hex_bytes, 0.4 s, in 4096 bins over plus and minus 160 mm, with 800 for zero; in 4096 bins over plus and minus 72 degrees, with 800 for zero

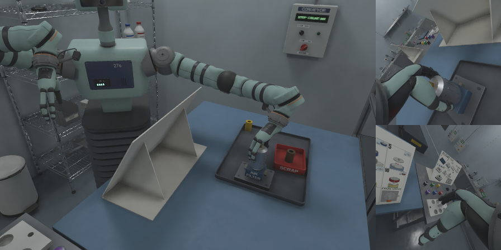R -371 321 632, 0 100 0, 19 0 -98, 81, tips 13 -10 103, 18 89 104, 3 89 105. L 250 493 666, 0 100 0, 74 0 67, 59, tips 13 -3 105, 20 -75 105, 5 -75 106. Base. Camera 1454, 1 50 86, 100 -2 0

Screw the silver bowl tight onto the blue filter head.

8008008008008008000008008008008008008008008008007F48107EB7FD80246C415800800800800800800800800800800800800
